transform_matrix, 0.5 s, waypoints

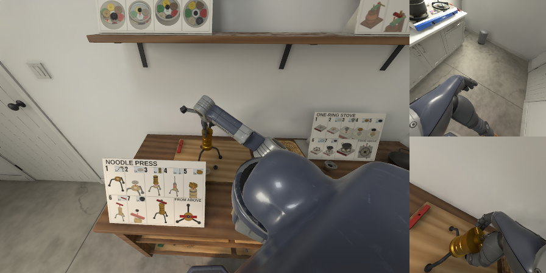R 493 -505 225, -1 -1 -100, 51 -86 0, 63, tips 13 8 125, 24 86 126, 6 85 125, -10 43 56, -22 42 51. L 367 458 433, 61 -37 -70, -10 -91 40, 96, tips 15 12 123, 21 -106 124, 4 -106 125, -13 -107 122, -28 -104 102. Base. Head -47 40. Camera 92 -61 689, 52 -56 -65, -73 -69 0
right matrix: 0.860 0.511 -0.012 0.493 0.511 -0.860 -0.009 -0.505 -0.015 0.002 -1.000 0.225; gripper: 0.063; thumb: 0.013 0.008 0.125; index: 0.024 0.086 0.126; middle: 0.006 0.085 0.125; ring: -0.010 0.043 0.056; little: -0.022 0.042 0.051
left matrix: 0.788 -0.100 0.608 0.367 0.172 -0.912 -0.373 0.458 0.592 0.398 -0.701 0.433; gripper: 0.096; thumb: 0.015 0.012 0.123; index: 0.021 -0.106 0.124; middle: 0.004 -0.106 0.125; ring: -0.013 -0.107 0.122; little: -0.028 -0.104 0.102
base: 0.000 0.000 0.000
head: -0.814 0.700

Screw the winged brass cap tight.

right matrix: 0.078 0.997 -0.003 0.492 0.997 -0.078 -0.006 -0.506 -0.006 -0.002 -1.000 0.225; thumb: 0.015 0.007 0.125; index: 0.024 0.086 0.125; middle: 0.006 0.086 0.125; ring: -0.010 0.041 0.064; little: -0.021 0.040 0.056
left matrix: 0.786 -0.101 0.609 0.366 0.171 -0.912 -0.372 0.458 0.593 0.397 -0.700 0.433
head: -0.813 0.700
